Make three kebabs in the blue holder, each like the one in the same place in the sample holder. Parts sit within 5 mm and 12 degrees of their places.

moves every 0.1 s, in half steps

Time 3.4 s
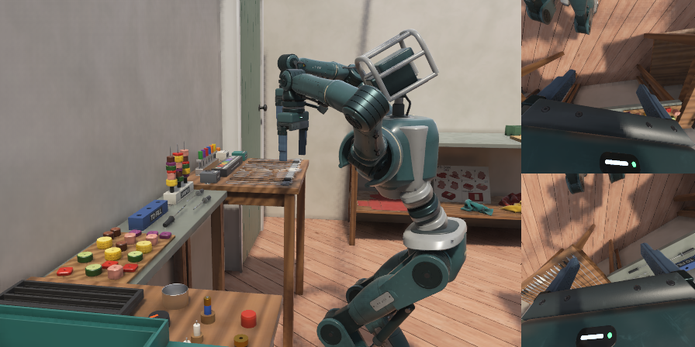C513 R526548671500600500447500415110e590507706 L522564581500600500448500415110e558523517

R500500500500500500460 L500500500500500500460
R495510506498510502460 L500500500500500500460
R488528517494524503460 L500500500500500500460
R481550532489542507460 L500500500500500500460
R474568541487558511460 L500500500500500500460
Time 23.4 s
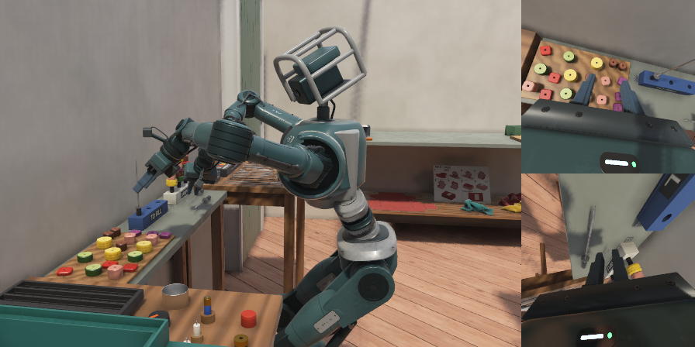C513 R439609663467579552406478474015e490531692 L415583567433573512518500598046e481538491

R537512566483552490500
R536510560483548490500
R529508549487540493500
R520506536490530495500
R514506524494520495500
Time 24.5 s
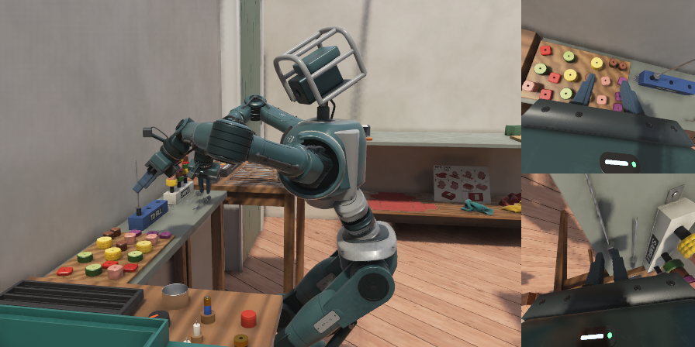C513 R448612679497588547403486520015e496535704 L415583567433573512518500598046e481538491

R496514500e495500493
R492530501
R492540501
R494538499
R494534499
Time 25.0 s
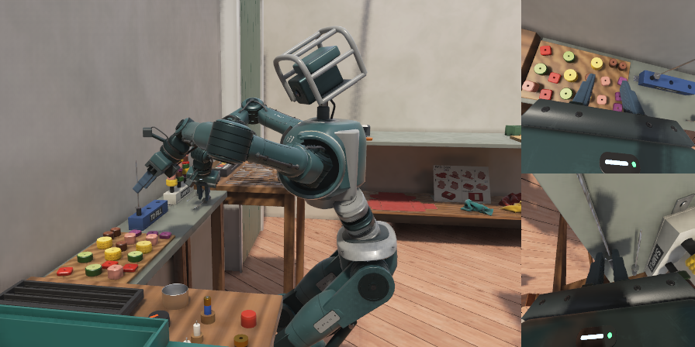C513 R447620679497588548403486520015e494538703 L415583567433573512518500598046e481538491

R496528500
R498516500
hold
hold
R500500500500500500484
hold
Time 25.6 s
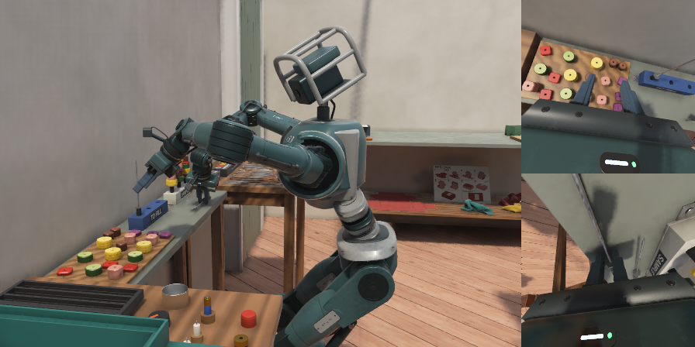C513 R446623679497588548403486520010e492540702 L415583567433573512518500598046e481538491

hold
hold
hold
hold
R498478502498502502500
R494456499493506505500
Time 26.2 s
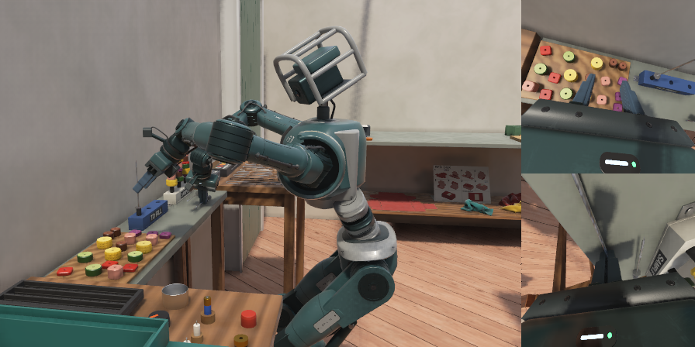C513 R446622679497588547403485520002e493540703 L415583567433573512518500598046e481538491

R489440491489510511500
R482440480484512514500
R473450467478520522500
R468462456471526529500
R463472448468528535500
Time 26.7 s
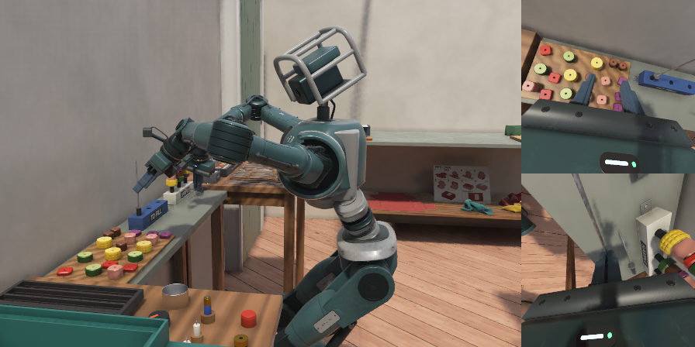C513 R441608673487594533411475538002e498535706 L415583567433573512518500598046e481538491

R462474444466528535500e507494507
R460476443466528535500
R460474443466528535500
R460474443466528535500
R460474443466528535500
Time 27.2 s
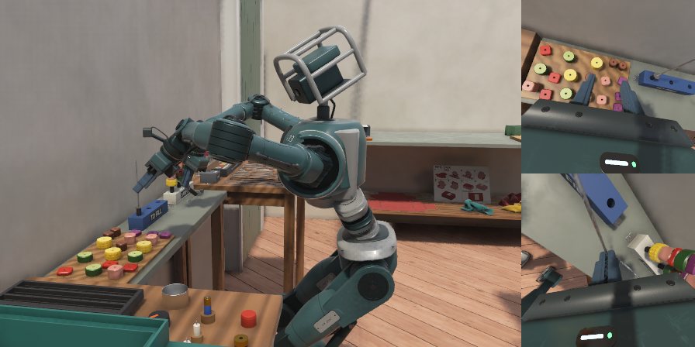C513 R430601658463592511435465567002e499535707 L415583567433573512518500598046e481538491

R460472443466528535500
R459472445464528534500
R459470445464530534500
R461470448466530535500e486504484
R461470448466528535500e482506480
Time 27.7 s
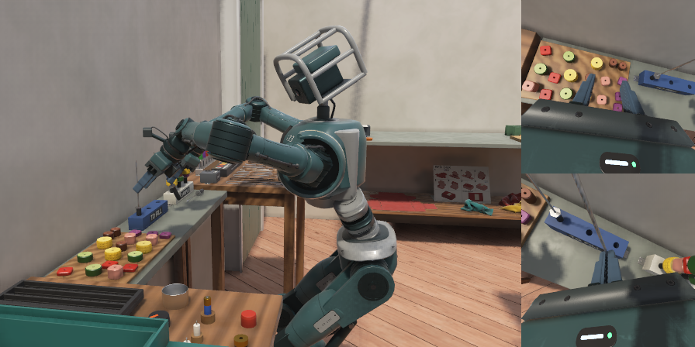C513 R419594644436577498465474590002e496537705 L415583567433573512518500598046e481538491

R459470449466528535500
R461474454466528533500
R460480460466528533500
R461494472473522527500
R464506482482516518500
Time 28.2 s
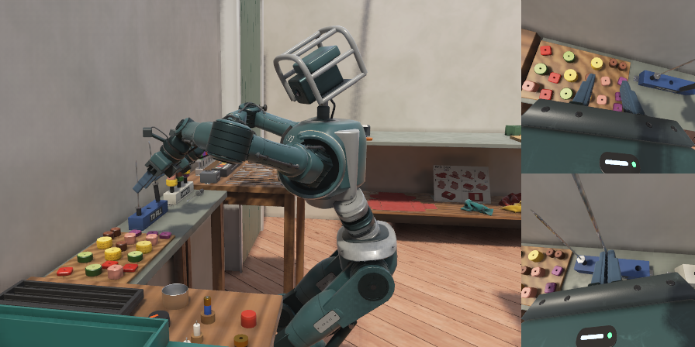C513 R409589633416555497493495600002e489543699 L415583567433573512518500598046e481538491

R473512493489510511500
R482510498493506505500
R492506501
R498502500500500502500
hold
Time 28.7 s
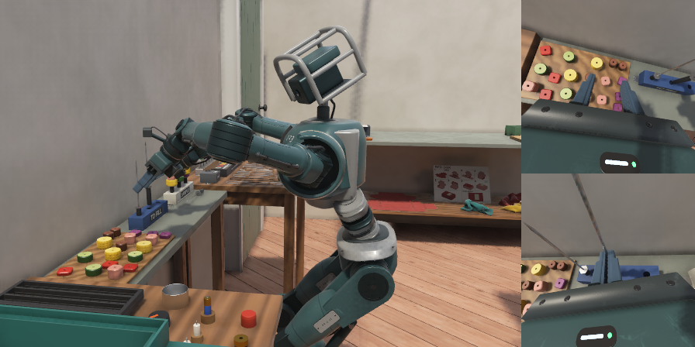C513 R404590632413550498498500600002e487547697 L415583567433573512518500598046e481538491

hold
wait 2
R500504500
R498508500e498496496
R498512500502500500500
R498512498
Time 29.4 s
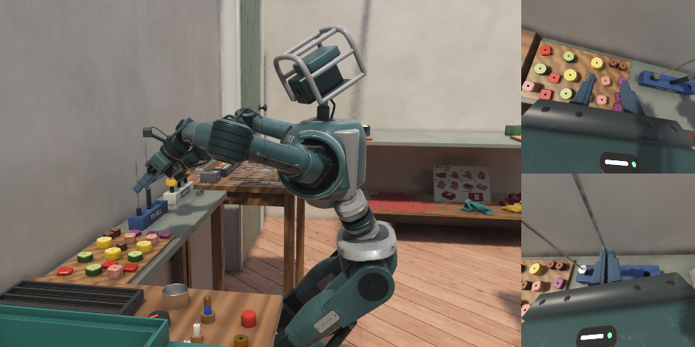C513 R404592632413549498498499600002e487547697 L415583567433573512518500598046e481538491

R500512500
R500512500
R500512500
R500512500
R500512500
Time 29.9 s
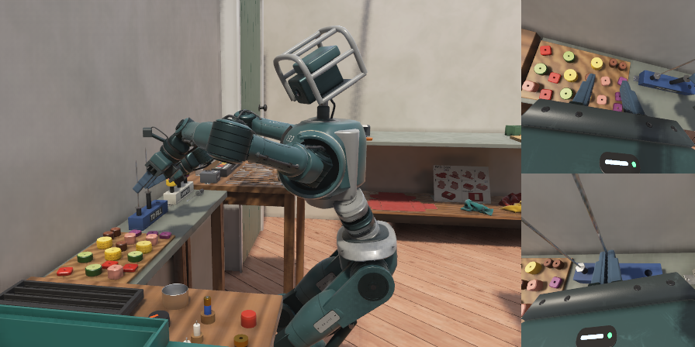C513 R404595632413549499498499600002e486549696 L415583567433573512518500598046e481538491

R500512500
R500512500
R500512500
R500512500
R500512500
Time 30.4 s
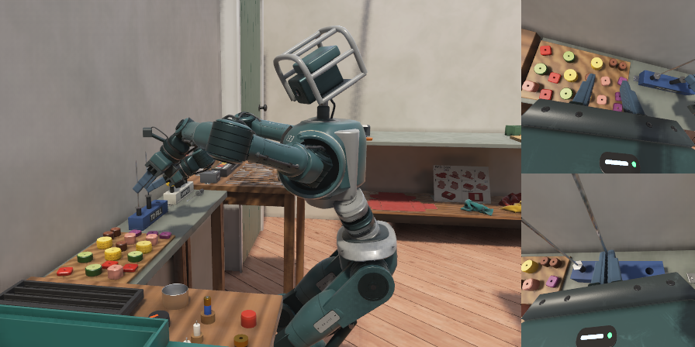C513 R404598632413550499498499600002e486551696 L415583567433573512518500598046e481538491

R500512500
R500512500
R500512500
R500512500
R500512500
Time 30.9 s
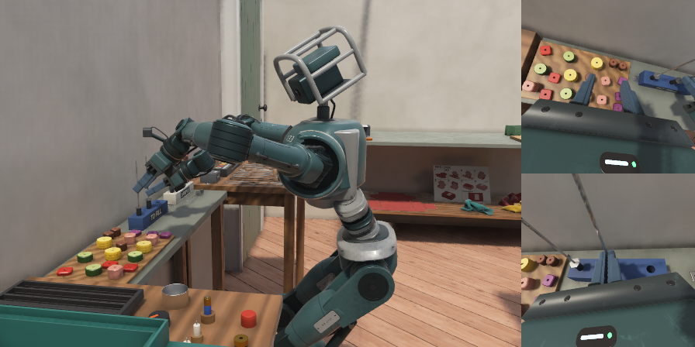C513 R404602632413550498498499600002e485553696 L415583567433573512518500598046e481538491

R500510500
R500506500
hold
hold
R500504500500500498513
hold
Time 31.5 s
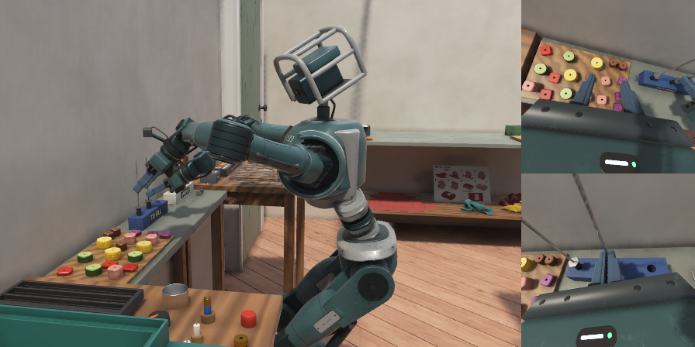C513 R404603632413549499498499600002e485554696 L415583567433573512518500598046e481538491

hold
hold
R514498499
R536494502e509490513
R555490508502498498500e517482526
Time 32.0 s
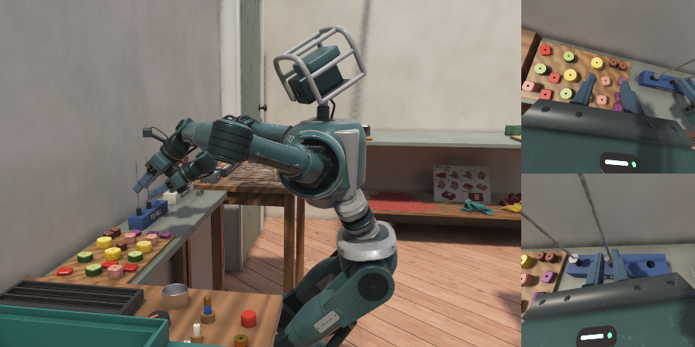C513 R407603632413550498498499600015e486553697 L415583567433573512518500598046e481538491

R566490519504496496500e525476533
R563496537515490490500e534470542
R548506557531482477500e540458542
R532512574539476470500e544450539
R527516583542474466500e547450535
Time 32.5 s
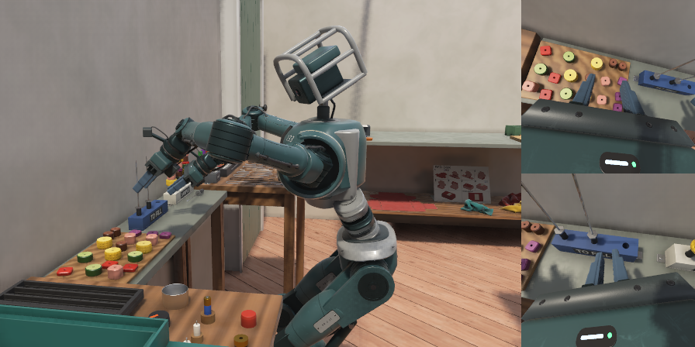C513 R421603643421562499484482597015e495544707 L415583567433573512518500598046e481538491

R527516587542474466500e543454527
R527516587544474466500
R527514589544474466500
R527514589544474466500
R527514591544472466500e524496519
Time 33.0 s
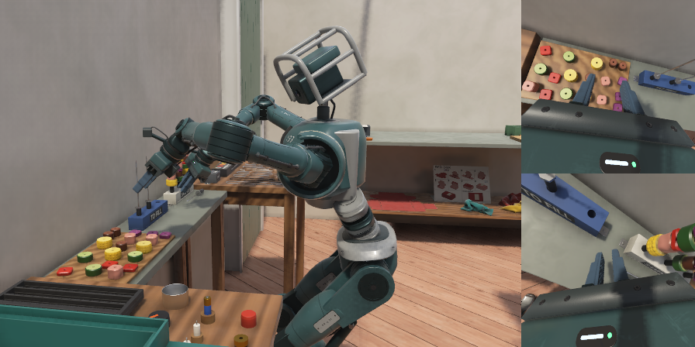C513 R429607666443581511454457578015e505535713 L415583567433573512518500598046e481538491

R527514589544472466500e518502516
R527512591544472464500e514510516
R527510591544474466500e512512515
R527512591544474466500e508518515
R525510591544472466500e509516513
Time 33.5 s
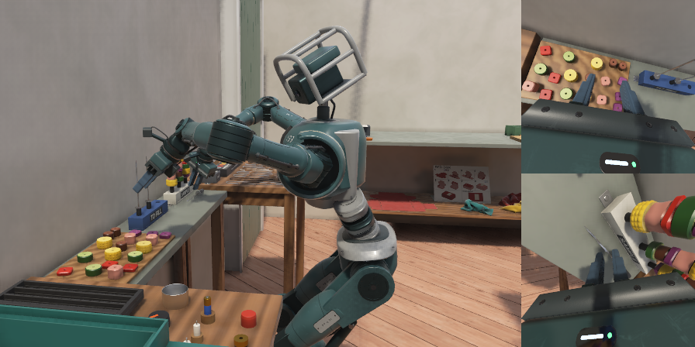C513 R436610689464588532425452545015e509538718 L415583567433573512518500598046e481538491

R523508585542474468500e507514511
R521506571535480475500e507516511
R515502550524486482500e505514509
R509502533515490488500
R504502521509494493500
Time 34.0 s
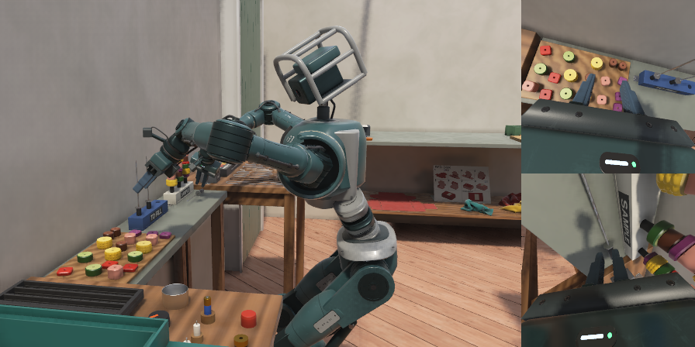C513 R441611705475583550410462520015e511541720 L415583567433573512518500598046e481538491

hold
R500498502502500500500
hold
R500500498
hold
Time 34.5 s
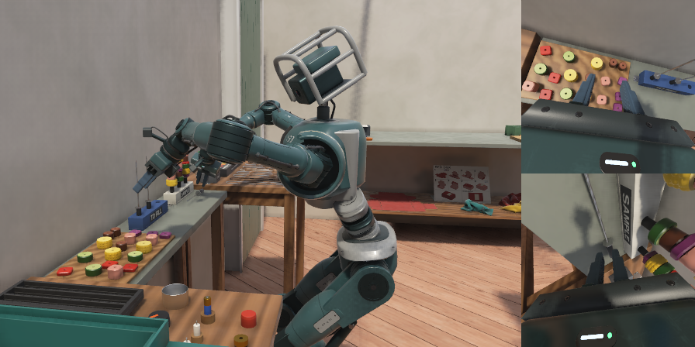C513 R441611707476582551409462518015e511541720 L415583567433573512518500598046e481538491

hold
hold
R494516501
R488532501
R484540502
R484538500
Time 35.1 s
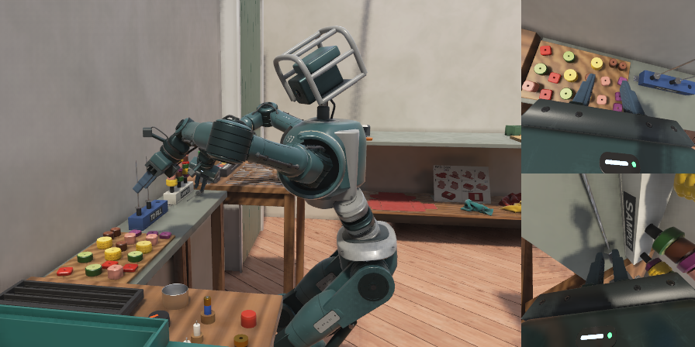C513 R439617707476582551409462518015e509543719 L415583567433573512518500598046e481538491

R486532501
R490528501e490522499
R496516500
R498506500
hold
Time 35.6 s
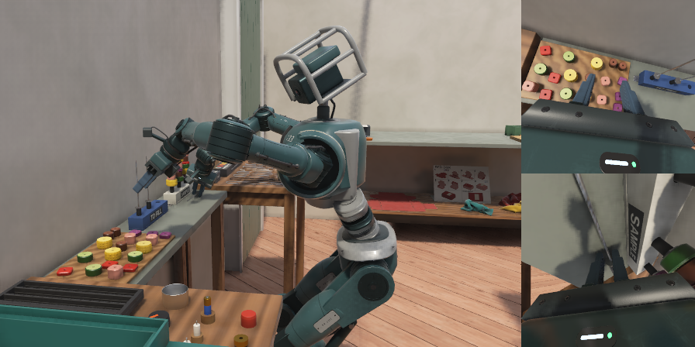C513 R437622707476582551409462518015e506547719 L415583567433573512518500598046e481538491

hold
R500500500500500500484
hold
hold
hold
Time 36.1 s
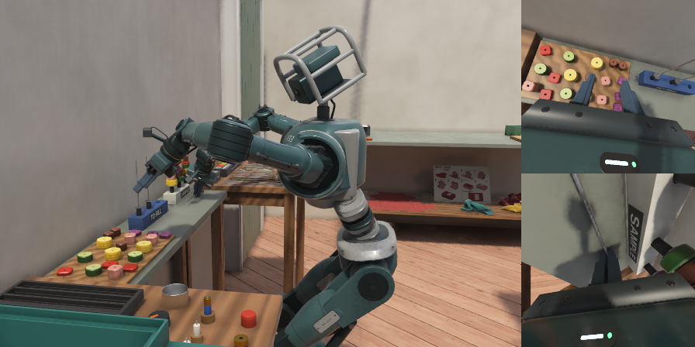C513 R437622707476582551409462518002e506547719 L415583567433573512518500598046e481538491

hold
hold
R506478501496502502500
R512456497492502503500
R512440485487506509500
R505442472481510512500
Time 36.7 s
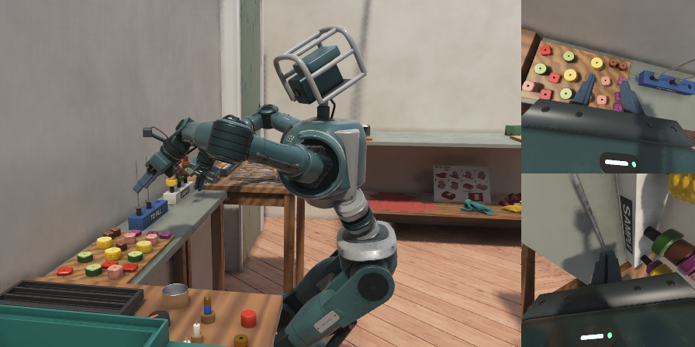C513 R439615706474584547411460522002e510545721 L415583567433573512518500598046e481538491

R491450455470514519500
R480462442459518524500
R471470433455520527500
R467472430455522527500
R467472428455522527500e500502500
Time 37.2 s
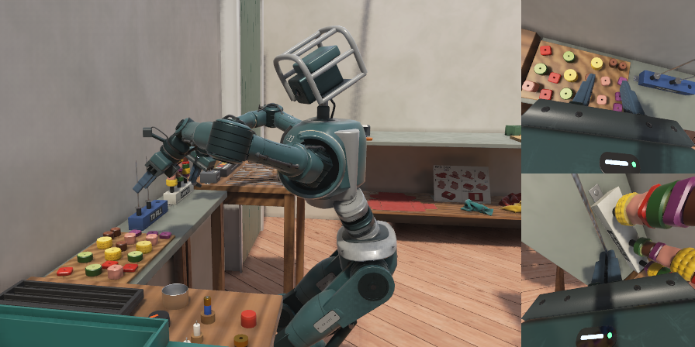C513 R433605691461589522426455550002e514545723 L415583567433573512518500598046e481538491

R467470428455520527500e500502500
R467468430457520528500e500506502
R467468430455520529500e500508502
R465468428455520529500e494514499
R465468430455520527500e492516499
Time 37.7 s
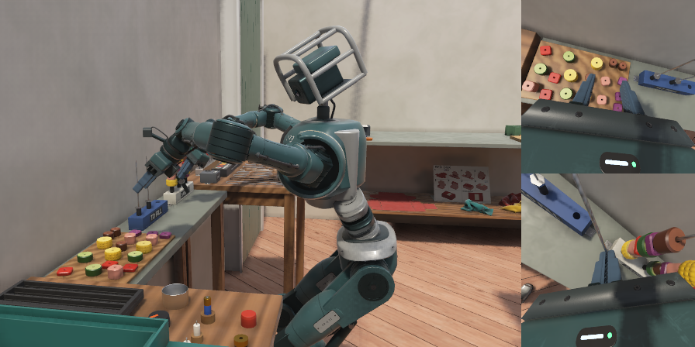C513 R424597672440580497449465579002e513546723 L415583567433573512518500598046e481538491

R467466430455520527500e488516497
R467466434455522529500e485520494
R466470438455522527500e481526492
R464478442457520526500e477530490
R464492456466514521500
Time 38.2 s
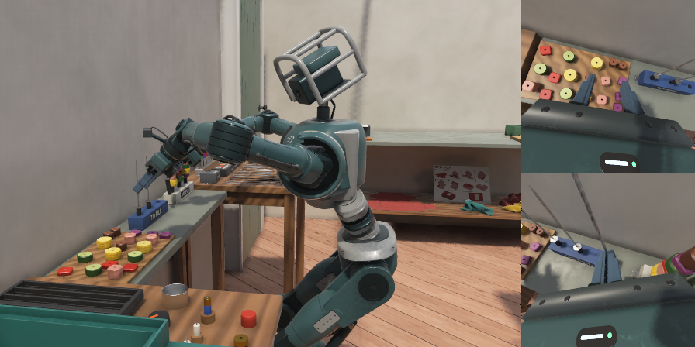C513 R415589656421559482471490595002e508552721 L415583567433573512518500598046e481538491

R467504472476510516500
R475512487487508509500
R483510494493504505500
R492506497
hold
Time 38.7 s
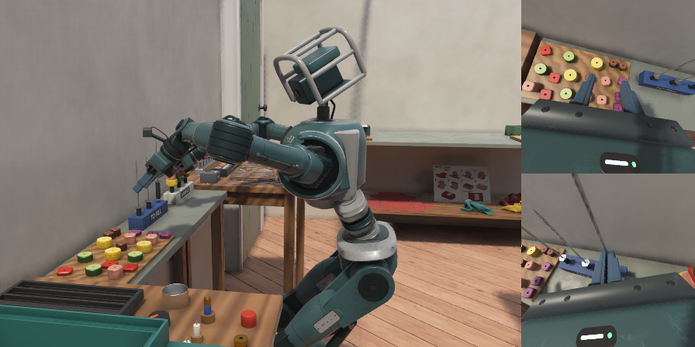C513 R409591652415549480477500597002e504558719 L415583567433573512518500598046e481538491

R500500500
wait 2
R500502500
R498506500498500498500
R496510500
R498512500
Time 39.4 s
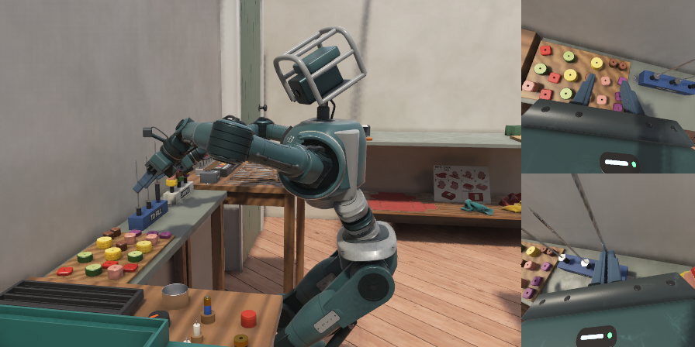C513 R409592651416550480477500597002e504558719 L415583567433573512518500598046e481538491

R500514500500502500500
R500512500
R500512500
R500512500
R500512502
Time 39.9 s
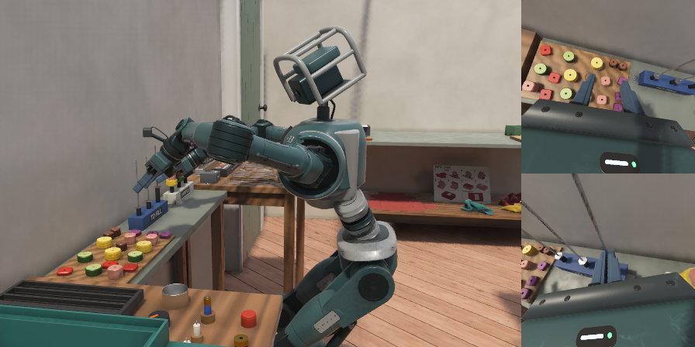C513 R409595651416550480478500597002e504560718 L415583567433573512518500598046e481538491

R500512500
R500512500
R500512500
R500510500
R500512500
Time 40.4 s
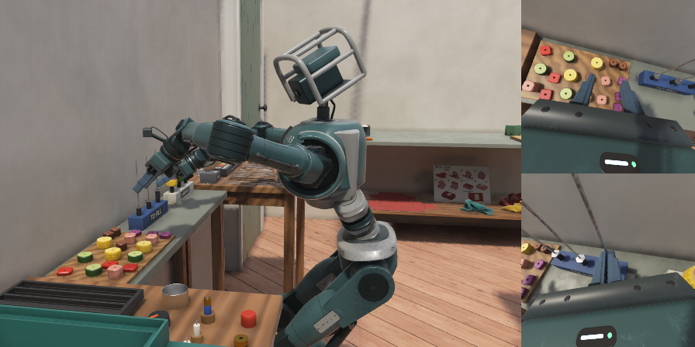C513 R409598651416550480478500597002e504562718 L415583567433573512518500598046e481538491

R500512500
R500512500
R500512500e502498502
R500512500
R500512500
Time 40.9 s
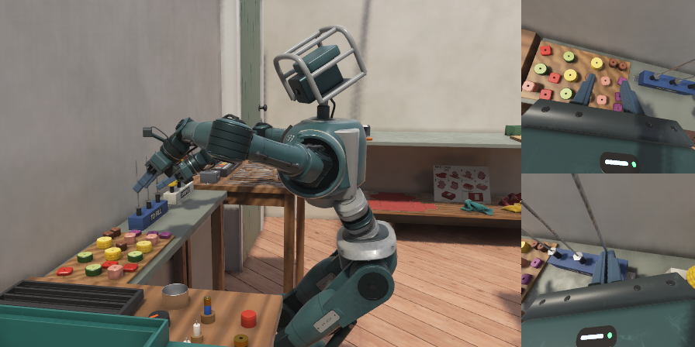C513 R409602651416550480478500597002e503563718 L415583567433573512518500598046e481538491

R500514500
R500510500
hold
hold
R500500500500500500500
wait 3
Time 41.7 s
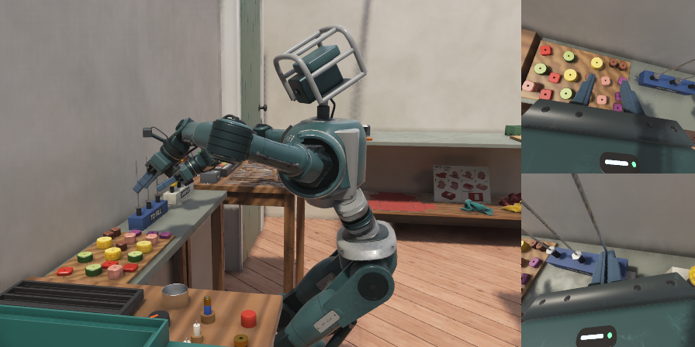C513 R408603651415550480478500597002e503565718 L415583567433573512518500598046e481538491

R500500500500500500514 L500500500500500500492
hold
hold
hold
hold
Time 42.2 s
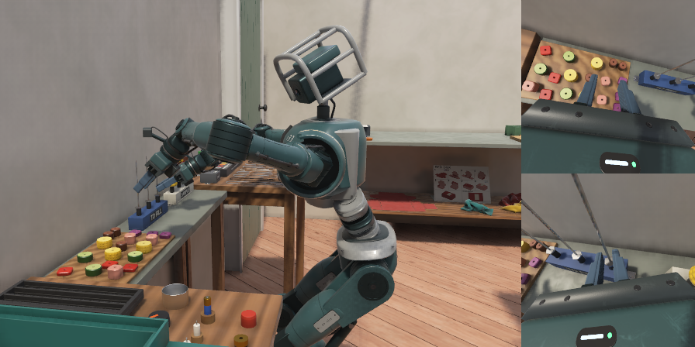C513 R408603651415550480478500597016e503565718 L415583567433573512518500598038e481538491

R517500506500500498500 L509514511
R539496512 L520534524500498500500
R558490522 L534560544
R565484529 L543578555500496502500
R557476546e566482541 L542584557e451510549
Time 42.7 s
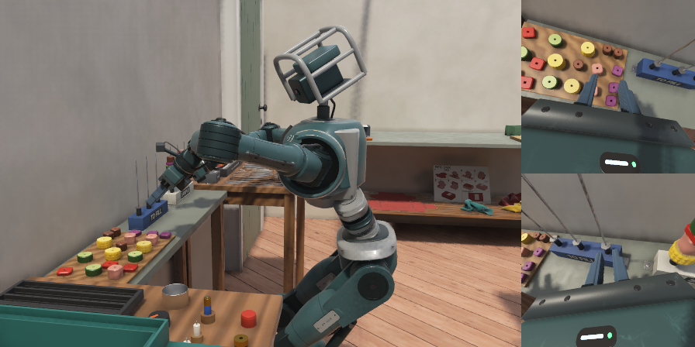C513 R421600656416550481478501597016e512564724 L423596576433573511516500599038e475539496

R543470565e574472540 L537580548502496500500
R534466578 L525574531
R528466579 L509562511500498500500
R526466579 L498544498500498500500
R526466579 L496528496
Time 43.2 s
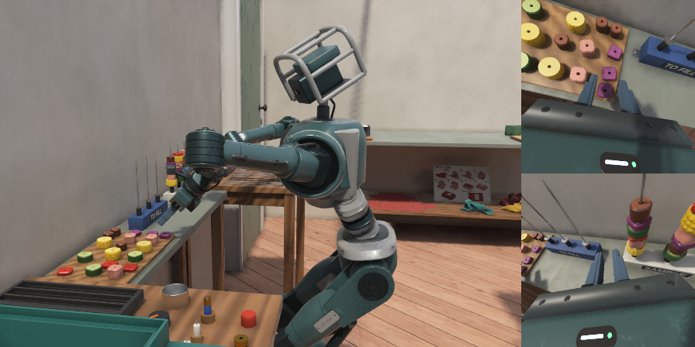C513 R430592676416550480478501597016e532559733 L427612581433573510514499599038e467545505

R526466581 L498514498
R526466577
R521472565
R515480548
R507490525
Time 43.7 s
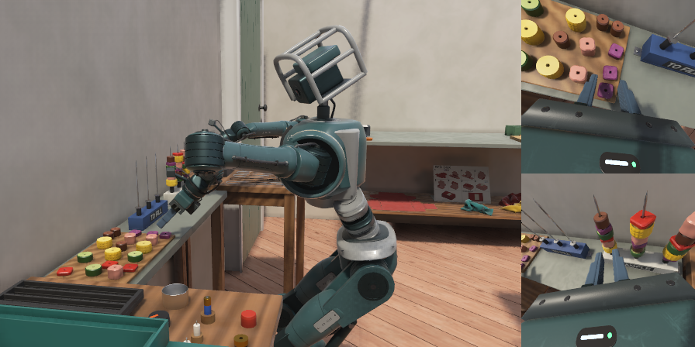C513 R435585693416550480478501597016e549559736 L427613581433573510514499599038e467546505

hold
hold
hold
L502518502
L504538502
L504544500500498500500e489518511
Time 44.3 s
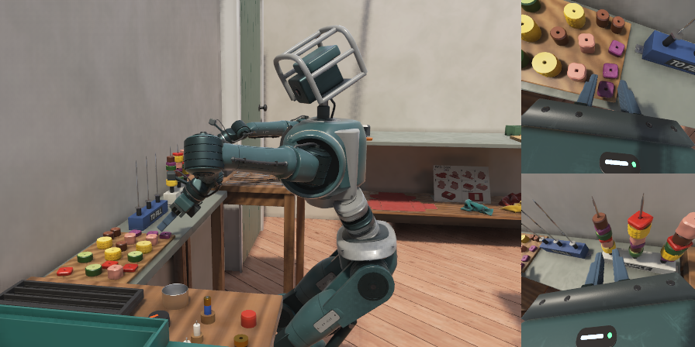C513 R435584693416550480478501597016e549559736 L427617581433573510514499599038e466548506

L502538500e491514507
L500522500e496510502
L500510500e498504500
hold
R500500502
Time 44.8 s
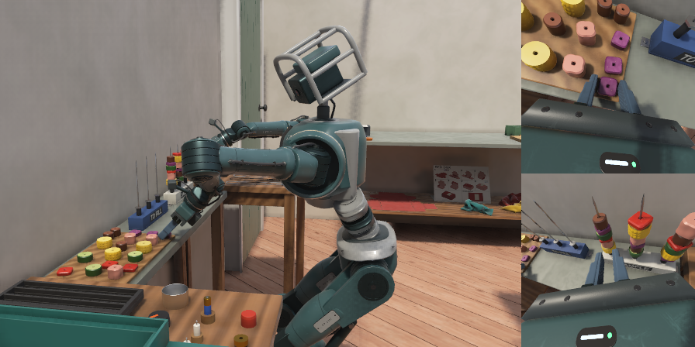C513 R435584693416550480478501597016e549559736 L427622581433573510513499599038e465551507

hold
hold
L500498500500500500497
hold
L500500500500500500497
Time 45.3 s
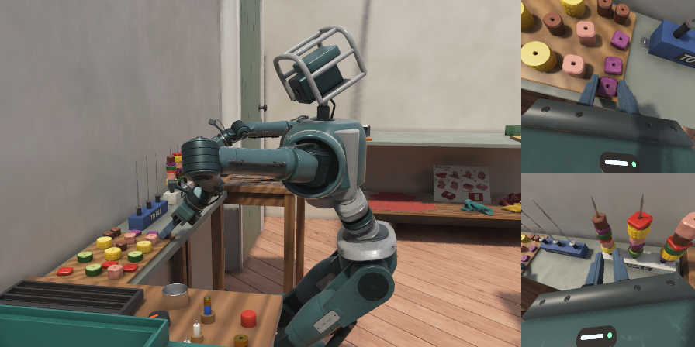C513 R435584693416550480478501597016e549559736 L427622581433573510513499599035e465550507

hold
L500500500500500500497
hold
hold
hold
L500476500
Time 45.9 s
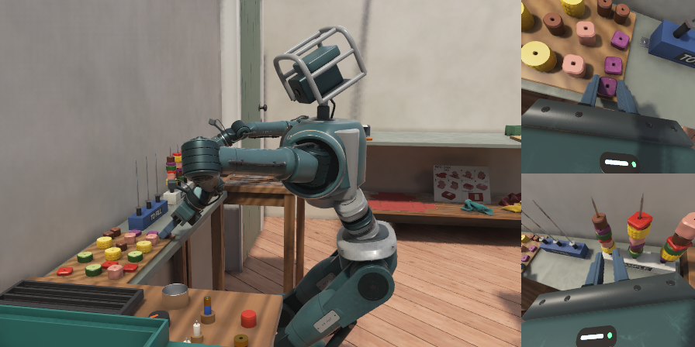C513 R435584693416550480478501597016e549559736 L427622581433573510513499599031e465551507

L500450504
L498432522
L495428546500502498500e493454531
L492426574e482450560
L490428593500502500500e475452582
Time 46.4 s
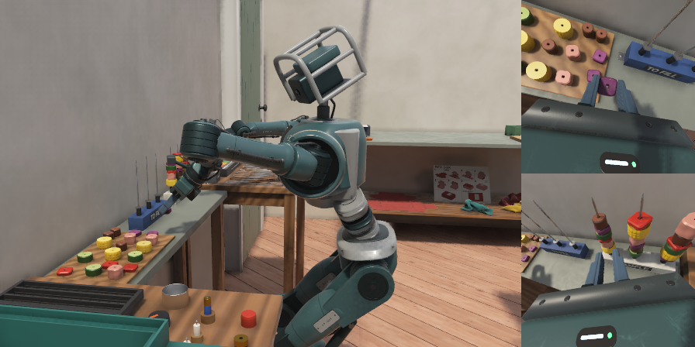C513 R435584693416550480478501597016e549559736 L426604592433574510514499599031e464541513

L489430605500502500500e476458592
L489430607500504500500e482462593
L489430605e491464590
L489430603502504500500
L489430605
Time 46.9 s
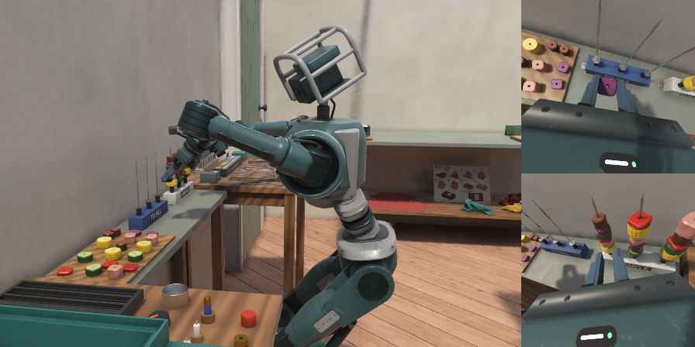C513 R435584693416550480478501597016e549559736 L423586620433574512517499599031e460531537

L489430603500502500500
L489430605500504500500
L489434601
L489442585
L493454568500502502500
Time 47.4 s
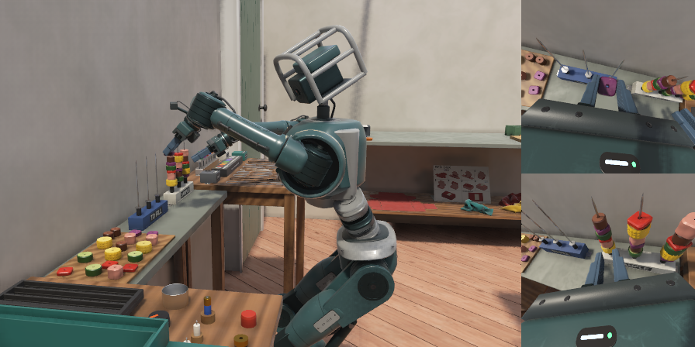C513 R435584693416550480478501597016e549559736 L420569645434574513518499598031e463527561

L494470542
L496484524
L497494510
hold
hold
hold
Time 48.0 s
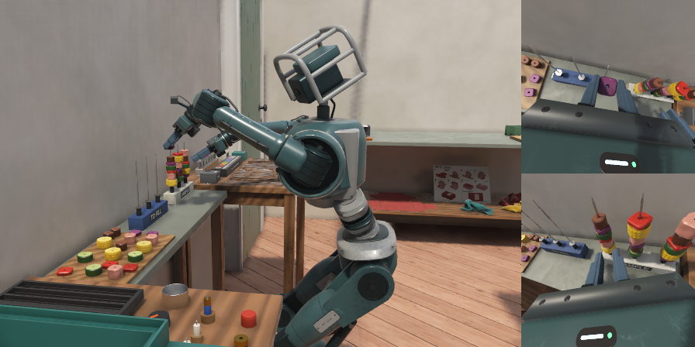C513 R435584693416550480478501597016e549559736 L419566650433573513519500598031e465527568

hold
L484502502502500500500
L467504505
L453506507
L449506509
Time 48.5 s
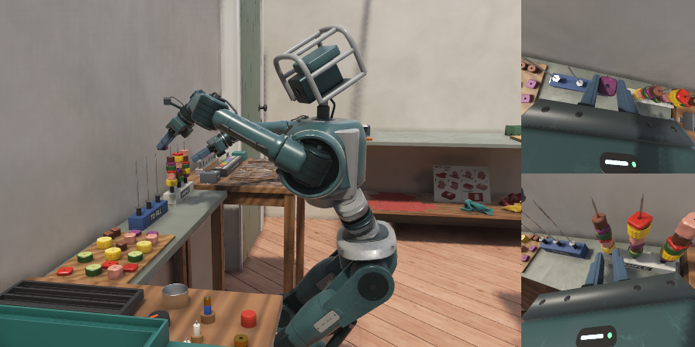C513 R435584693416550480478501597016e549559736 L412567651433573514519499598031e465529569

L457504506
L472504503
L486506503
L494510503
L498516502
